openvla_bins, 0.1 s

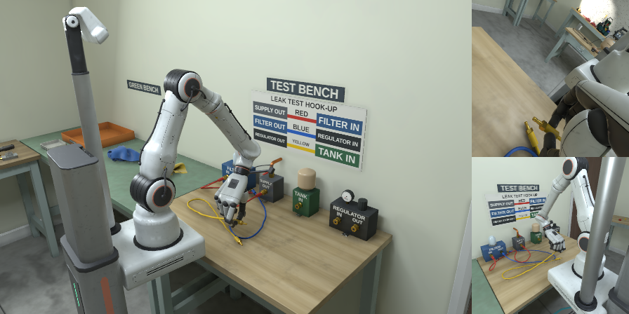R 2 262 1510, 2 93 38, -52 33 -78, 0, tips 24 52 154, 26 82 155, 9 64 89, -14 61 79, -31 60 72. Base. Camera 874, -3 -93 -37

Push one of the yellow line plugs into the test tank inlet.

137 127 133 127 114 123 0 128 128 128 128 128 128 128 128 128 128 128 128 128 128 128 128 128 128
